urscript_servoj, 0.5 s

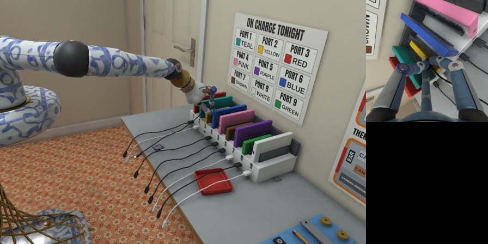R joints 56 84 72 77 77 -33 33, 761 -194 907, 71 1 -71, -71 0 -71, 7, tips 0 -3 144, 15 5 146, -15 5 146. Torso joints 578. Base. Camera 201 -1005 1367, 42 77 -47, 89 -46 4
servoj([0.9846, 1.4586, 1.2644, 1.3483, 1.3464, -0.5778, 0.5800])
rq_move(243)
set_thumb([0.000, -0.003, 0.144])
set_index([0.015, 0.005, 0.146])
set_middle([-0.015, 0.005, 0.146])
set_torso([0.578])
set_base([0.000, 0.000, 0.0000])

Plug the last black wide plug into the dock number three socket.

servoj([0.9832, 1.4613, 1.2636, 1.3452, 1.3485, -0.5774, 0.5773])
rq_move(204)
set_thumb([0.000, -0.021, 0.146])
set_index([0.022, 0.012, 0.146])
set_middle([-0.020, 0.010, 0.146])
set_base([0.000, 0.000, -0.0001])
